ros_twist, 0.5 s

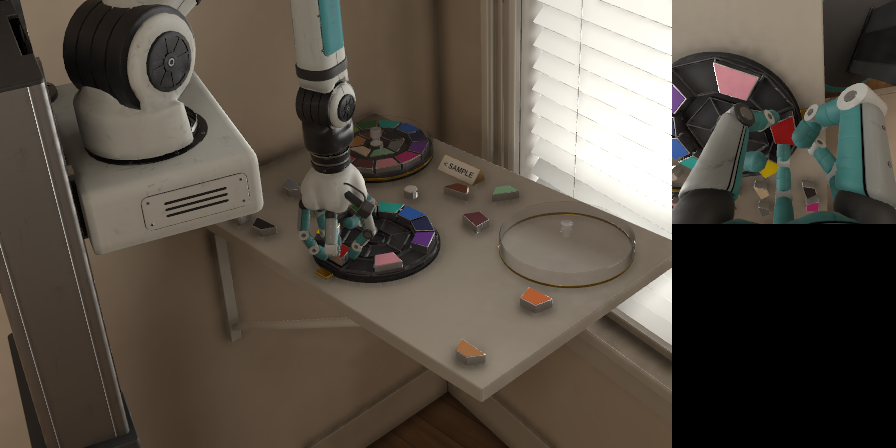R 350 188 37, 0 0 -100, -70 72 0, 32, tips 0 -23 147, 26 -9 108, 14 19 147, -15 20 147, -25 -9 108. Base. Camera -103 -1139 956, 27 80 -53, 93 -37 -8

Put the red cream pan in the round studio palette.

twist: {linear: {x: -0.001, y: 0.000, z: -0.005}, angular: {x: 0.00, y: 0.00, z: 0.00}}
gripper: {position: 0.046}
thumb: {thumb_x: 0.000, thumb_y: -0.030, thumb_z: 0.002}
index: {index_x: 0.000, index_y: 0.000, index_z: 0.000}
middle: {middle_x: 0.015, middle_y: 0.017, middle_z: 0.001}
ring: {ring_x: -0.019, ring_y: 0.025, ring_z: 0.006}
little: {little_x: 0.000, little_y: 0.000, little_z: 0.000}
cmd_vel: {linear: {x: 0.000, y: 0.000}, angular: {z: 0.000}}
